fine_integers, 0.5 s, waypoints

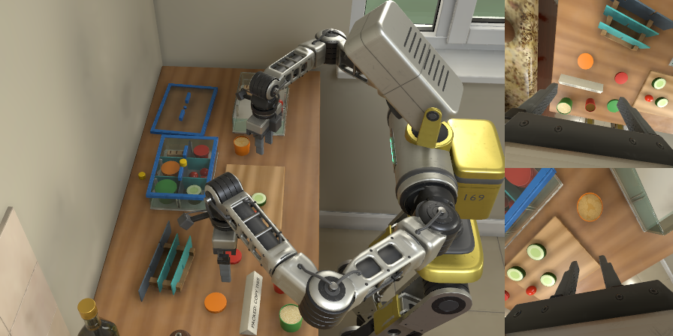R 417 -216 89, 0 0 -100, -45 -89 0, 38. L 469 223 173, 0 0 -100, 0 -100 0, 110. Base. Camera 337 1045 1305, 6 -69 -72, -100 -7 -2
41703,-21638,8883,30522,-7247,36,3809,46925,22279,17298,-31410,-3,-2,11000,0,0,0

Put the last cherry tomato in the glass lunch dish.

43251,-1385,6642,30589,-7128,28,3809,46921,22278,17272,-31416,-2,0,11000,-22,3,2
